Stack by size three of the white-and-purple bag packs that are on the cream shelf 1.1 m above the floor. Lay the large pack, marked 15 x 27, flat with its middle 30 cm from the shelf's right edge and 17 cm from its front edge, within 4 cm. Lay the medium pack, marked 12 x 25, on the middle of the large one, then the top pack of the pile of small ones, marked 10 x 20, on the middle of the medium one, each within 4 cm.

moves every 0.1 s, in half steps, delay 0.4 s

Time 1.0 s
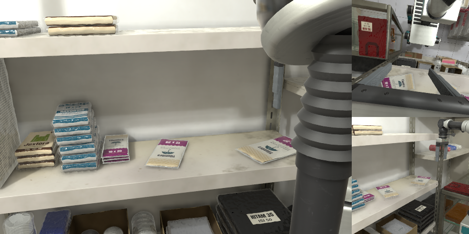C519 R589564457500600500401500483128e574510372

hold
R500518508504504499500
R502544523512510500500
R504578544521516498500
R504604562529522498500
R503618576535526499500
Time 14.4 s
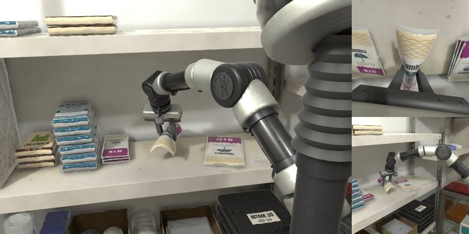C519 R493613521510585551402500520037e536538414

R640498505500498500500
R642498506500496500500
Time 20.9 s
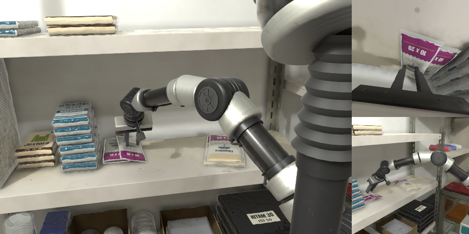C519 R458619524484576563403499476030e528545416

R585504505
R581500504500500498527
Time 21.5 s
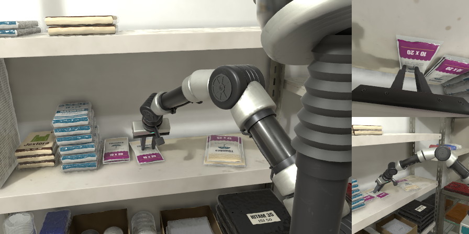C519 R474623525484576563403499476030e536538415

R473464493
hold
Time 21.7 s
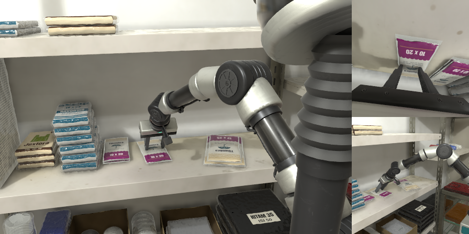C519 R480623525484576563403500476057e539536414

R492492498500504500500
hold
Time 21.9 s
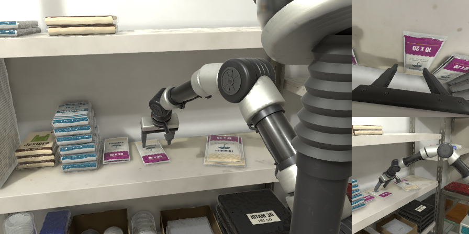C519 R480619525486577563403500478097e539535413

hold
hold
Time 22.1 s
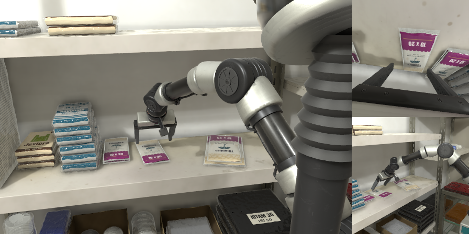C519 R478615524488577563402500482116e537535412

hold
R494514499500490500500
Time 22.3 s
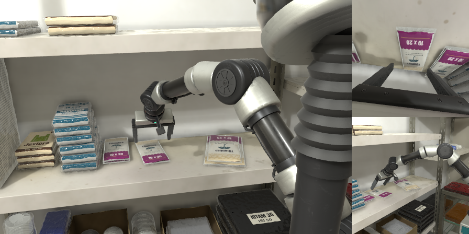C519 R477614524489577563401500484116e536536412

R488528500500482500500
R488540500500480500500
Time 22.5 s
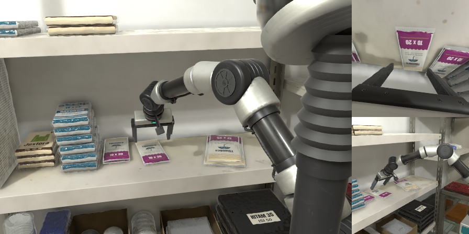C519 R477614524490577563401500484116e536536412

R488544500500482500500
R492546498
R496546499
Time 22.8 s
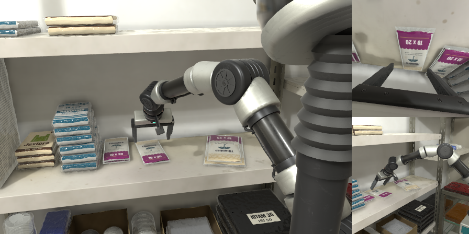C519 R476614524489577563401500483116e536536412

R498534500
hold
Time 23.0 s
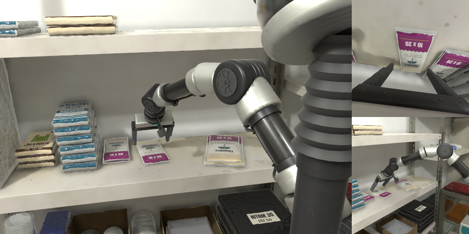C519 R475617524485577563403500477116e537536413

hold
hold
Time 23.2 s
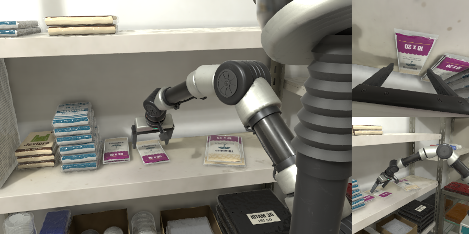C519 R475621524483577562404500473116e537537414

hold
R500502500500500500460
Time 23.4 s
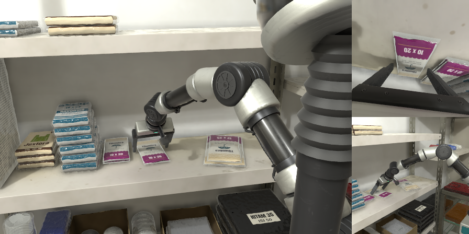C519 R474624524482577562404500473116e537538415

R500500500500500500460
R500500500500500500460
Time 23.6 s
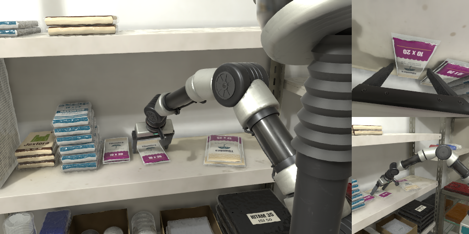C519 R474625524482577562404500473116e537538415

R500500500500500500490
R500500500500500500490
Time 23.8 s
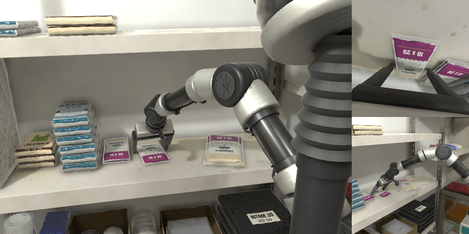C519 R474625524482577562404500473116e536538415

R500502500500500500490
R500502500500500500490
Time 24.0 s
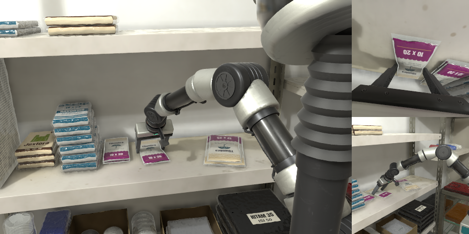C519 R474625524482577562404500473079e536538415

R500502500500500500490
R500502500500500500490
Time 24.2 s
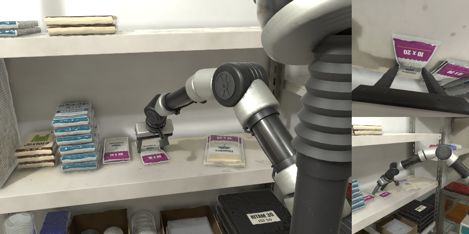C519 R474625524482577562404500473078e536538415

R500502500500500500490
R500502500500500500490
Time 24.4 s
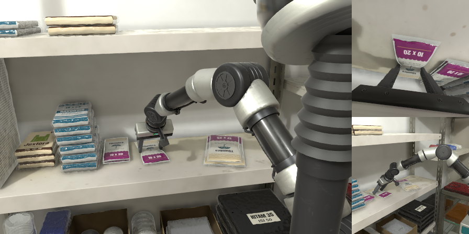C519 R474625524482577562404500473071e536538415

R500498500500500500490
R500498500500500500490
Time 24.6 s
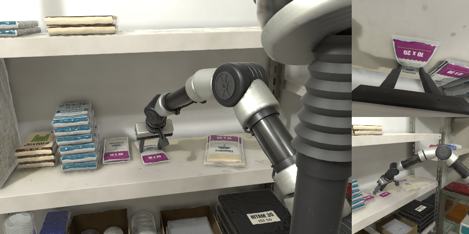C519 R474625524482576562404500473062e536538415

R500498500500500500490
R500500500500500500490
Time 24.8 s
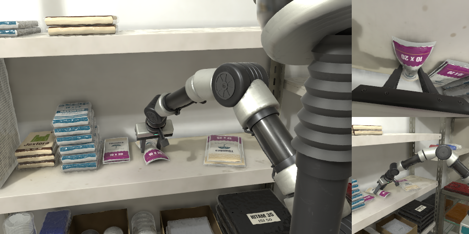C519 R474625524482577562404500473053e536538415

R500500500500500500495
hold
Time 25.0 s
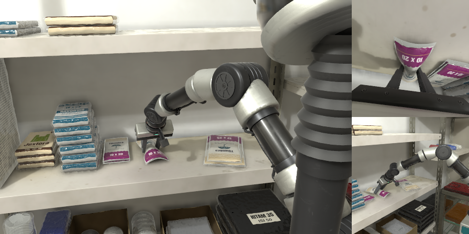C519 R474625524483577562404500473044e536538415

hold
hold
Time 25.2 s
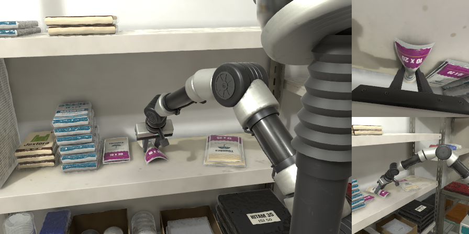C519 R474625524483577562404500473034e536538415

hold
hold
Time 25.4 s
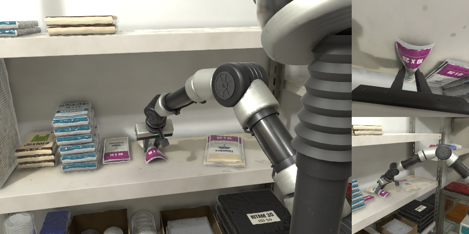C519 R474625524483577562404500473030e536538415

R500478500
R500454500
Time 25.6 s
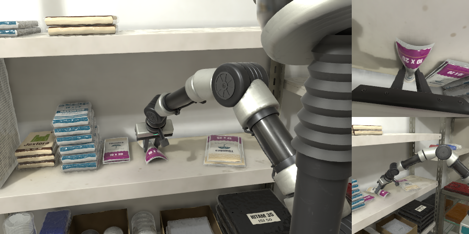C519 R474625524483577562404500473030e536538415

R500430502
R500424500
R498442500
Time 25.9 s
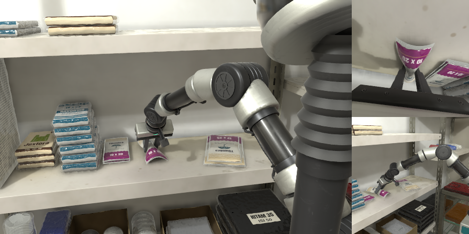C519 R474625524483577562404500473030e536538415

hold
hold
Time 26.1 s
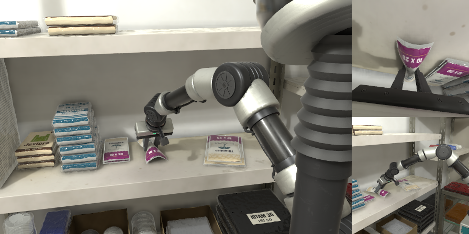C519 R474623524483577562404500473030e537537414

hold
hold
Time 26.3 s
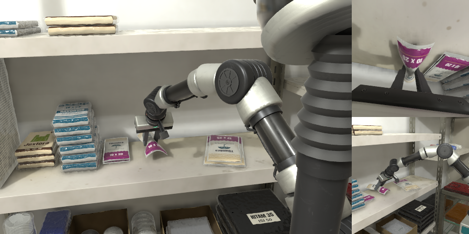C519 R474617524483577562404500473030e538536413

hold
hold
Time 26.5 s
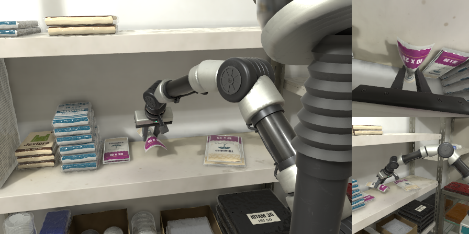C519 R474613524483577562404500473030e539535413

hold
hold
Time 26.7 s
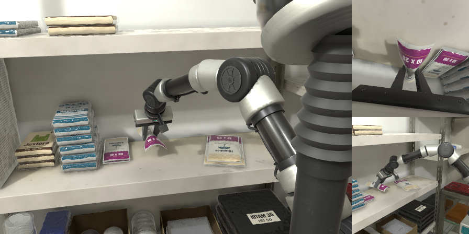C519 R474613524483577562404500473030e539535413

hold
R533498500500506500500
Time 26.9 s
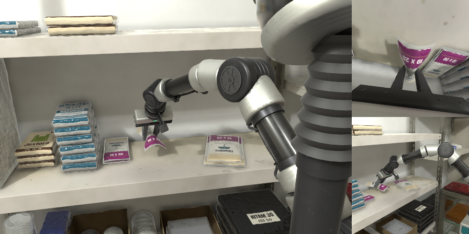C519 R474613524483577562404500473030e539535413

R565496501500512500500e529478489
R606494501500518500500
R631494500500522500500
R645494500500524500500
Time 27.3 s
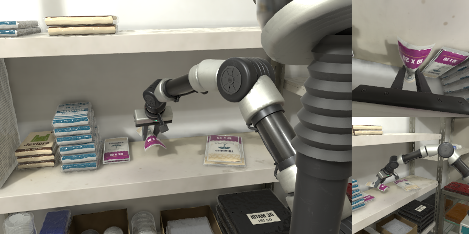C519 R474613524483577562404500473030e539535413

R653492500500526500500
R657492501500528500500
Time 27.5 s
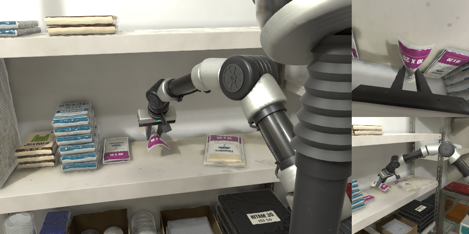C519 R480612524485577563403500476030e540534412

R655492498500528500500
R655494498500528500500
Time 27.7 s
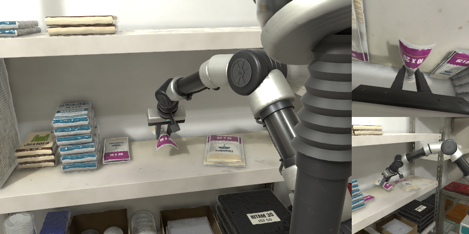C519 R490612524488576563402500482030e544531410

R655494498500528500500
R655496498498528500500
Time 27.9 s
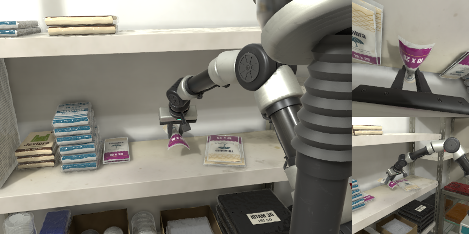C519 R502611524493576564401500489030e548527408

R647498499498528500500
R623514498498522500500
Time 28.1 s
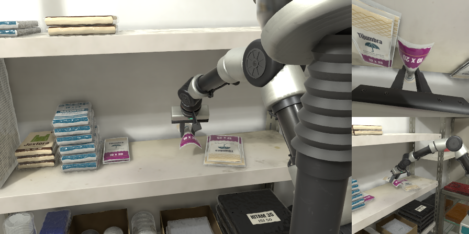C519 R514611524497576565400500496030e551525405

R592530498500518500500
R555544499
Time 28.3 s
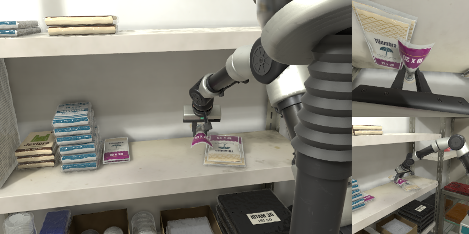C519 R526610524502576565400500504030e554523403

R531548500500506498540
R512536500500502498540
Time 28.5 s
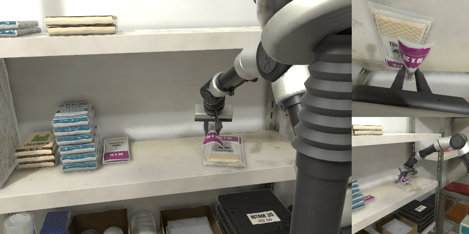C519 R538610524507577564401500511030e557522402

R504520499500500500540
R500508498500500500540
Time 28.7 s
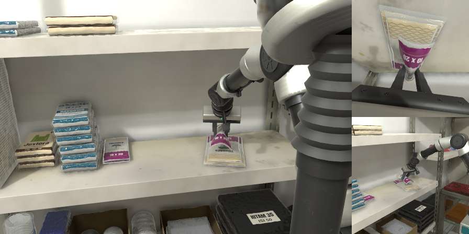C519 R545613524510577564401500516030e558521402

R502502498500500500535
hold
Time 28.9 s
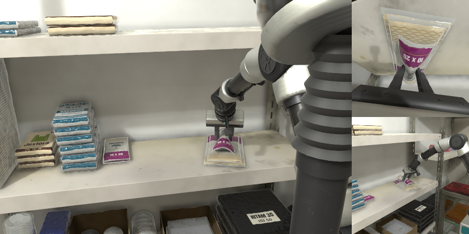C519 R548617525511577563401500517048e558522403

hold
hold
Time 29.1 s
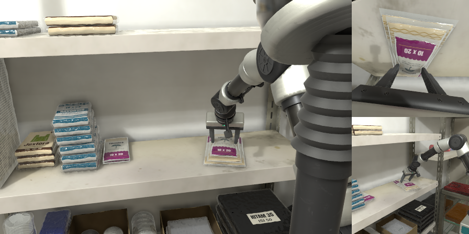C519 R548618524511576564401500517088e557522403

R502470492
R502444478
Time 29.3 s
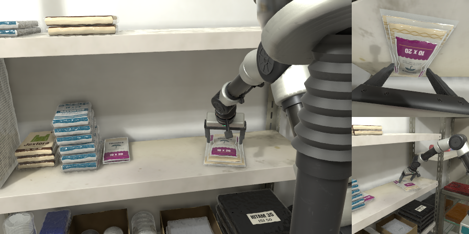C519 R548618524511576564401500517112e557522403

R510432441
R516442401
R520458369
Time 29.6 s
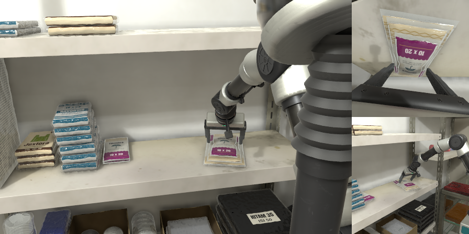C519 R548618524511576563401500517112e557522403

R523470354
R526476350
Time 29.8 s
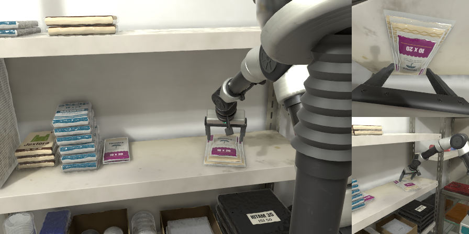C519 R548614523511576564401500517112e558521402

R525482352
R522484368
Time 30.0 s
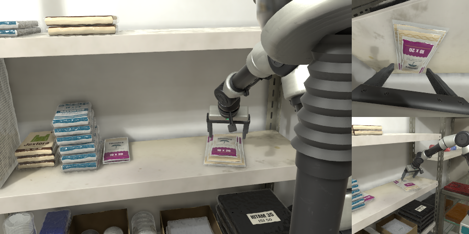C519 R549609515511576564401500517112e560517395

R518488389
R513494427
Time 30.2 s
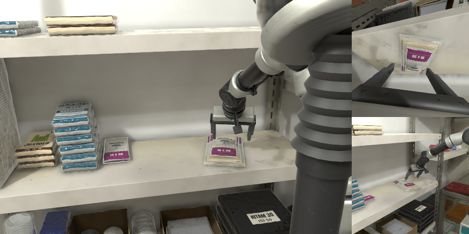C519 R551606503511576564401500517112e562513384

hold
hold
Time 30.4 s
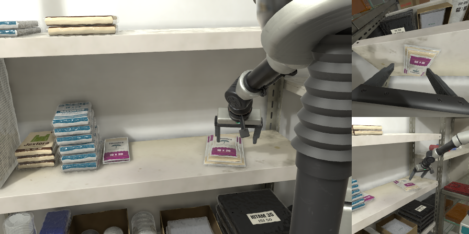C519 R553605492511576564401500517112e566510374

hold
hold
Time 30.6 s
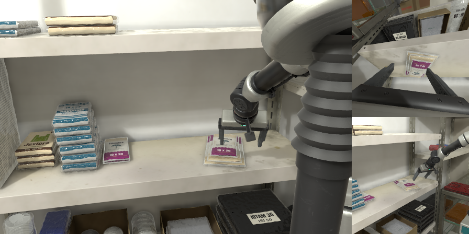C519 R555604483511576564401500517112e569509364

hold
R500500500
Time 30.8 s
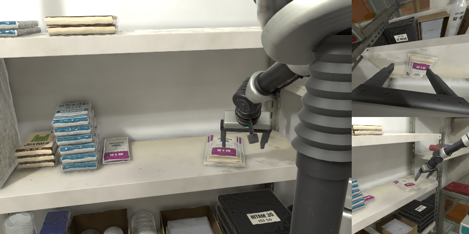C519 R556603480511576564401500517112e571509360

hold
hold
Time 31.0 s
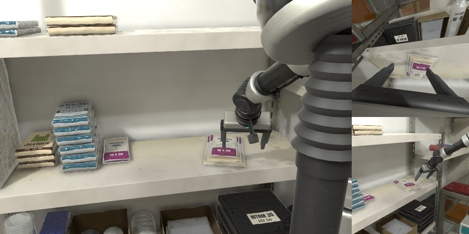C519 R556604480511576564401500517112e571509360

hold
hold
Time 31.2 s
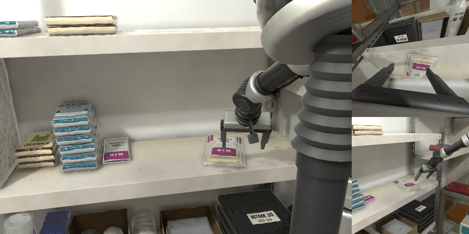C519 R556604480511576564401500517112e571509360

hold
hold
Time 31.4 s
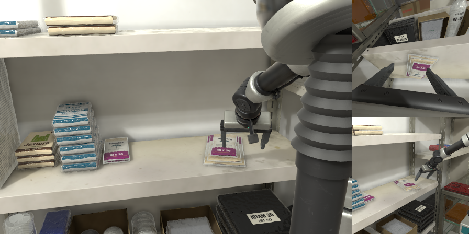C519 R556604480511576564401500517112e571509360

hold
hold
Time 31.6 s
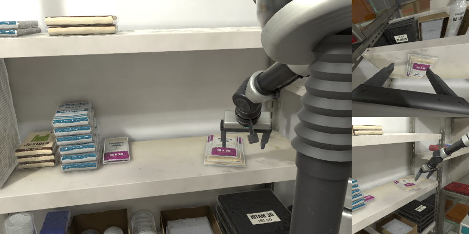C519 R556604480511576564401500517112e571509360

done
